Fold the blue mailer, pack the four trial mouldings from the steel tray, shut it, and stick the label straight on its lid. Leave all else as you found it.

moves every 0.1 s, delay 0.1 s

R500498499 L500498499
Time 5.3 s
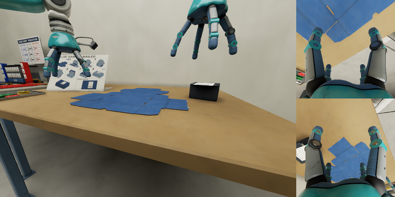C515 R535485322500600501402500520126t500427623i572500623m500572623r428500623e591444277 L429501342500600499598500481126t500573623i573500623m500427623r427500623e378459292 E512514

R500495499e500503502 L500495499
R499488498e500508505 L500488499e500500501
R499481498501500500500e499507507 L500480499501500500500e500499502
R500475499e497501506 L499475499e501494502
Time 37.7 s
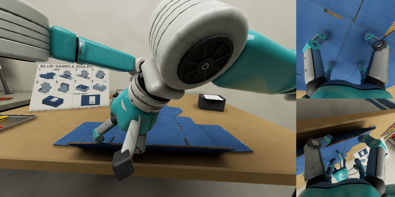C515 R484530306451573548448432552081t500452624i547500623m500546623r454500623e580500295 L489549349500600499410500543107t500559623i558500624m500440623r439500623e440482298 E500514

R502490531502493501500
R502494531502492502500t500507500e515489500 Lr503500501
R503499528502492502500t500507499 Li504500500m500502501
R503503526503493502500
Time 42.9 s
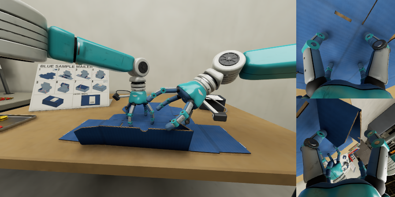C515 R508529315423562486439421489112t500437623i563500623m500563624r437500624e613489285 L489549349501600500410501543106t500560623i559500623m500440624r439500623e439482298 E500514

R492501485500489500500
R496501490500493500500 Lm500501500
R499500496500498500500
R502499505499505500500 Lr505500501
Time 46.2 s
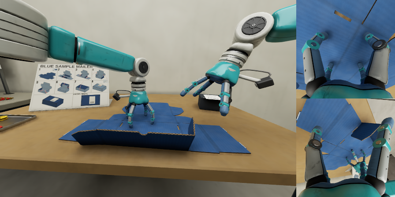C515 R544522327458591504410458508126t500427623i593500611m500573623r407500611e622468278 L489549349500600500410500543106t500560623i560500623m500440623r441500623e440482298 E500514

R501501504500500498500t500512500m500488500
R501504508499500496500t500512500
R501505510499500496500t500510499i503500497m500490499
R502505510500500496500t500507499m500490499
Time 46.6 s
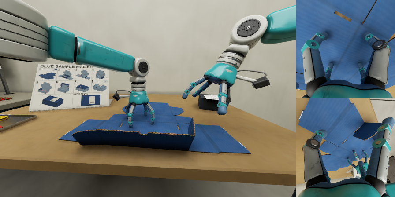C515 R544524329461592503408461509107t500440623i593500611m500561624r407500612e619468280 L489549349500600500410500543106t500560623i560500623m500440623r441500623e440482298 E500514

R503504509500500496500t500506500m500489500 Lm500503501
R502504510500500496500t500505500m500489500
R501505510500500496500t500506500m500488500
R502505510500500496500t500507500m500489497
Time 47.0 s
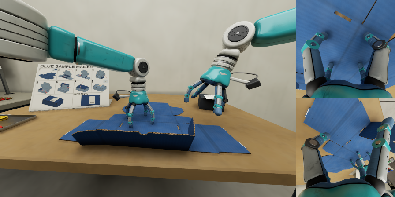C515 R545526333467594503406467509088t500447623i593500612m500548623r407500612e616469283 L489549349500600500410500543106t500560623i560500623m500440623r441500623e440482298 E500514

R502505509500500496500t500508500m500488493
R502505509499500496500t500508500m500488490 Li490500502
R502506509499500496500t500508498m500488490
R502506509500501496500t500508496m500489494e492498506 Lr505500501
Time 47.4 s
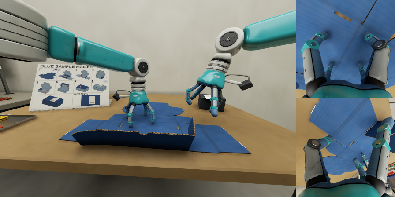C515 R547529338473596502404473509060t500458622i593500612m500531613r407500611e612470286 L489549349500600500410501543106t500560623i560500623m500440623r441500623e440482298 E500514

R501506509500500497500t500509493m500490497
R501505510500500497500t500512490m500496499
R502506509500500497500t500512492m500496500
R502505509500500496500t500509495m500498500 Lm500503501
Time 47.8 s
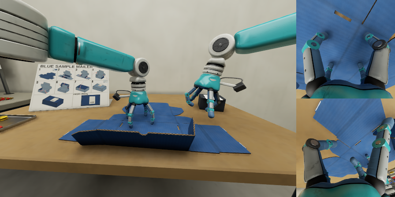C515 R547532341477597502403477510042t500470613i593500612m500525611r407500611e609470288 L489549349500600500410500543106t500560623i560500623m500440623r441500623e440482298 E500514

R502506509500500497500t500506498
R501507508500500497500t500501501m500497498
R501508507t500502500i502500498m500487493r499500499
R501508506t500499500i504500497m500501500r497500497
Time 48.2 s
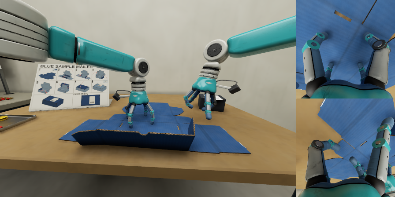C515 R548535345481598502402481510032t500475612i592500612m500520609r407500611e605472290 L489549349500600500410501543106t500560623i560500623m500440623r441500623e440482298 E500514

R501509506500500499500t500502499i502500498m500503502r498500498
R501509506i502500498r498500498
R500509506i503500497
R501509506i503500497r498500498
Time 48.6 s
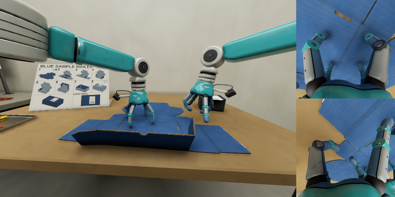C515 R548539348482598502402482510033t500476611i592500613m500523611r409500613e603474291 L489549349501600500410501543106t500560623i560500623m500440623r441500623e440482298 E500514

R501509506500500499500r498500498
R500509505
R499514503r497500497
R498520501 Li490500501
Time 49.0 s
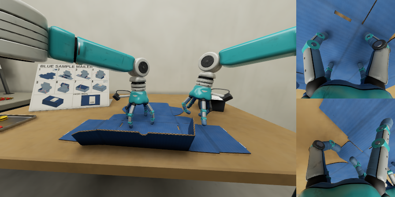C515 R548546350483599501402483510033t500477611i592500613m500523611r410500614e601478293 L489549349500600500410501543106t500560623i560500623m500440623r441500623e440482298 E500514

R498519501 Lr504500501
R498513500
R498508500
R499504500e498499501 Lm500503500
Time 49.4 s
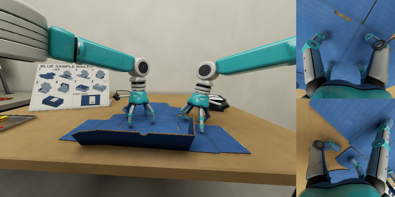C515 R548551350483599502402483510033t500477610i592500612m500523611r410500614e599481293 L489549349501600500410501543106t500560623i559500623m500440623r441500623e440482298 E500514

R500504500r495500496
Rt500499502i504500496
Rr494500495
Ri505500496
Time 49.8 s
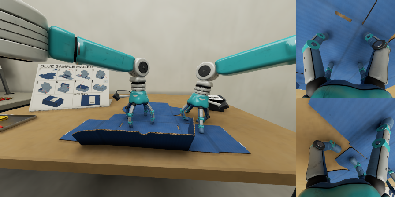C514 R548551350483599502402483510032t500478610i592500612m500523611r406500611e599480293 L489549349500600500410500543105t500560623i559500623m500441623r440500623e440482299 E500514

R499503500t500498503i505500495
R495502501i505500495 Li492500502
R491501503
R489502502t500498504i502500498
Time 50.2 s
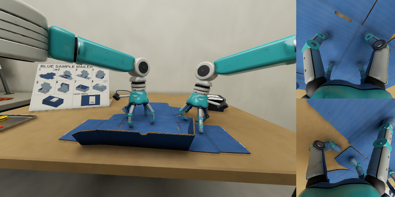C514 R545550351483599502402483510032t500477610i594500610m500523611r404500609e597480294 L489549349500600500410500543105t500560623i559500623m500441623r440500623e440482299 E500514

R490502501t500498503 Lm500502501
Li492500501r505500501
Rt500498503i502500498
Li493500501
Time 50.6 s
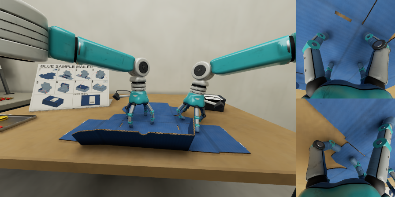C514 R544550351484599502402483510034t500476611i594500611m500523611r404500609e596480295 L489549349500600500410500543105t500560623i559500623m500441623r440500623e440482299 E500514

Lm500501501
R498503500i502500498
R497500500500500505500
R497497500500500509500t500499502 Lm500501500
R498494500501500514500i502500498 Li494500501
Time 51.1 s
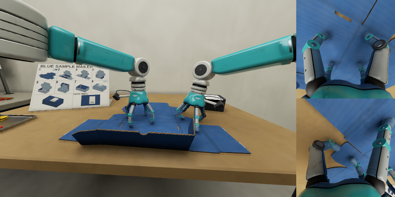C514 R544549351478598502403478510035t500475613i593500611m500523611r404500609e598481294 L489549349501600500410501543105t500560623i559500623m500441624r441500623e440482299 E500514

R498492500502500518500t500501500
R499489500502500520500t500503499i502500498
R498487500502500519500t500505498i502500498 Lm500500501r504500501
R496486500502500518500t500506497i502500498 Lm500500501
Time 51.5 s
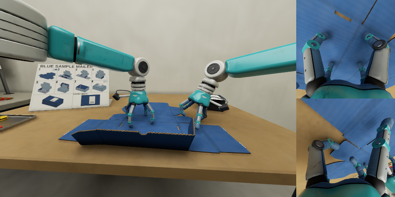C515 R543545351454589504412454509038t500472614i592500612m500523611r404500609e607485289 L489549349500600500410500543105t500560623i559500623m500441623r441500623e439482299 E500514

R493485500502500517500t500507497i502500498
R489483501501500512500t500508496e506502495 Lm500499500
R490483502501500506500t500502499e500495501 Li495500501m500500499
R487482502t500499500 Lr503500501
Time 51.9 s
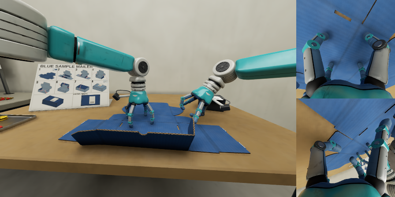C515 R539538351439579506421439508031t500479611i590500614m500523611r404500609e610486287 L489549349501600500410501543105t500560623i559500623m500441623r442500623e439482299 E500514

R483485501
R477488502 Lr502500500
R473492503t500499500 Lm500499500
R471498504 Li496500501
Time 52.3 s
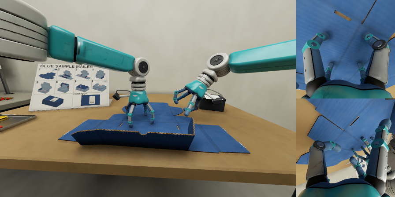C515 R530534352439579506421439508033t500477611i590500614m500523611r404500609e605485290 L489549349500600500410500543105t500560623i559500623m500441623r442500623e440482298 E500514

R470503504
R470508503 Lr501500501
R472511503e478504508
R476514502 Lm500499501
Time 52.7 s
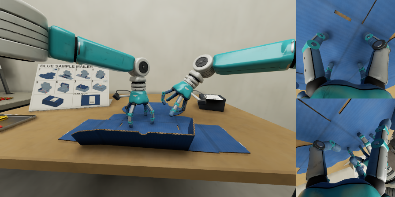C515 R518537353439579506421439508033t500477611i590500614m500523611r404500609e595487294 L489549349500600500410500543105t500560623i559500623m500441623r441500623e440482298 E500514

R480517502
R485519501 Li497500501
R490517501
R496510501 Lr500500501
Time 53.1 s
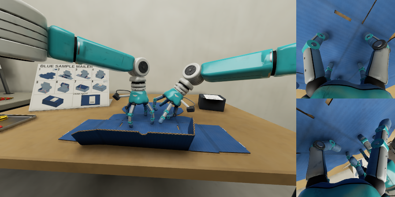C515 R511545354439579506421439508032t500478611i590500614m500523611r404500609e589491296 L489549349500600500410500543106t500559623i559500623m500441623r442500623e439482299 E500514

R500502500 Lr500500501
R504493499 Li498500501r499500500
R510483499t500498501
R518477499
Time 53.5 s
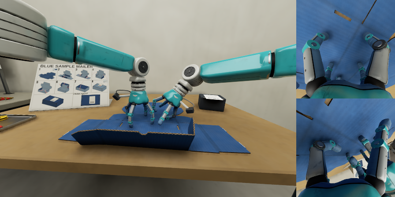C515 R514540354439579506421439508033t500477611i590500614m500523611r404500609e591489295 L489549349500600500410500543106t500559623i559500623m500440624r442500624e439482298 E500514

R523479498 Lm500499500
R526484497e522489493
R528489497
R530495497 Li499500501r498500500
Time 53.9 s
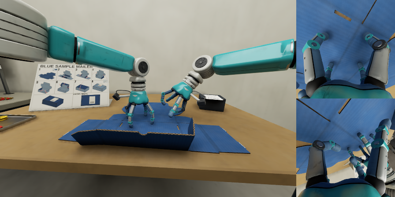C515 R523535353439579507421439508033t500476611i590500614m500523611r404500609e600485292 L489549349500600500410500543106t500559623i559500623m500440624r442500623e440482298 E500514

R531499496
R535493494 Lm500499499r498500499
R538484492499500499500 Li499500500
R538485486499500495500e527483484 Lr497500499
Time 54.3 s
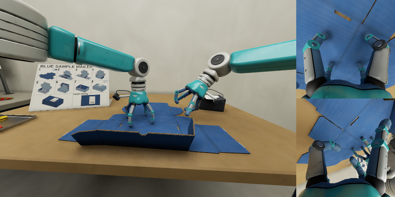C515 R540531350440580506421440509033t500476611i590500614m500523611r404500609e610484287 L489549349500600500410500543106t500559623i559500623m500440623r441500623e440482298 E500514

R534492481499499490500e523479485
R529498479498499486500 Li500500501r497500500
R525502479498500484500 Li500500501
R523503478498500483500
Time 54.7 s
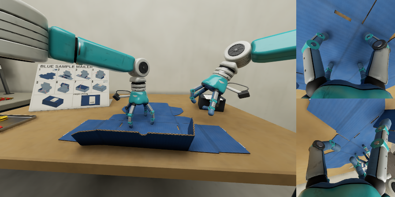C515 R552531342455589505411455509033t500476611i590500614m500523611r404500609e618476282 L489549349500600500410500543106t500559623i559500623m500440623r441500623e440482298 E500514

R522504477498500483500
R523506477498500483500 Lm500500501
R523510476498500485500 Li501500501r497500501
R521520476498500490500
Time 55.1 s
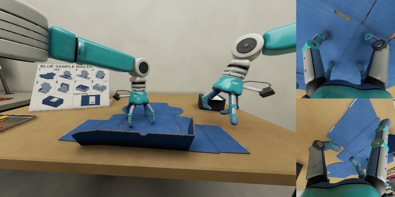C515 R563536331480598502403480510033t500476611i590500614m500523611r404500609e622470278 L489549349500600499410500543106t500559623i559500623m500440623r439500623e440482298 E500514

R517530478499500495500
R510530485 Li501500500
R503524493e501509500 Lm500501500r499500500
R499518498e498505503 Li502500500e499502500
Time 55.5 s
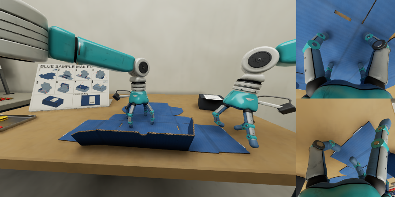C514 R567546325483598502402482510033t500476611i590500614m500523611r404500609e625473275 L489549349500600500410500543106t500559623i559500623m500440623r439500624e440482299 E500514

R499512500e498505502
R500507501 Lr500500499
R499505500 Lr500500499
R496503500
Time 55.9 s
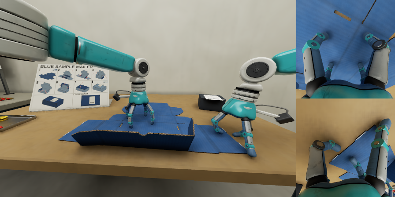C515 R567551325483598502402482510033t500477611i590500614m500523611r404500609e625476276 L489550349500600500410500543106t500559623i559500623m500440623r439500623e440482298 E500514

R494502500t500500501 Li502500500
R492501500 Lr501500501
R491501500
R494501500t500499502
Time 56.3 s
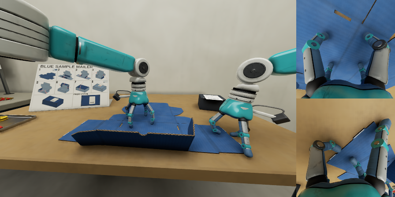C515 R564551326483599502402483510033t500477610i590500614m500523611r404500609e623476277 L489549349500600500410500543106t500559623i559500623m500440623r439500623e440482298 E500514

hold
Rt500499502
Li503500500r502500501
R499502500
R505501499t500499502
R510497499
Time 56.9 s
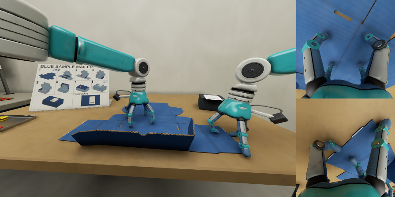C515 R565551326483598502402483510032t500478611i590500614m500523611r404500609e624476277 L489549349500600500410500543106t500559623i559500623m500440623r440500623e440482298 E500514

R508480500
R500463504500500500500 Lr502500500
R486467518t500500499 Lm500502501r502500500
R476484531
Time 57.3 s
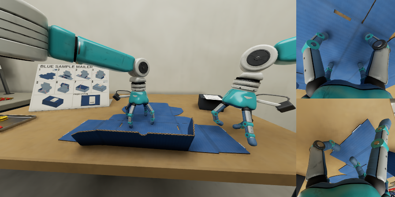C514 R564540329483598502402483510034t500476612i590500614m500523611r404500609e623472277 L489549350500600500410500543106t500559623i559500623m500440623r440500623e440482298 E500514

R470497539e463504531
R469502539 Lr503500501
R469508538
R473514533
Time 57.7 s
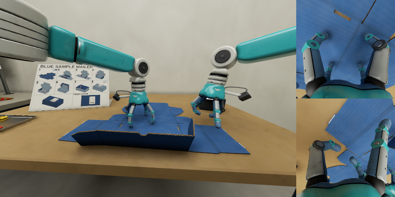C515 R550542347483598501402483510033t500476611i590500614m500523611r404500609e606476290 L489550349501600500410501543106t500559623i559500623m500440623r440500623e440482298 E500514

R483518521
R493520508
R499517501
R499513499
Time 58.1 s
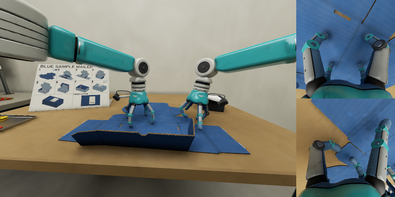C515 R547550351483598501402483510033t500476611i590500614m500523611r404500609e598482293 L489550350501600500410501543106t500559623i559500623m500440623r440500623e440482298 E500514

R499508500 Lr503500500
R500505500500499500500i504500496
R500504499i505500496
Ri505500496
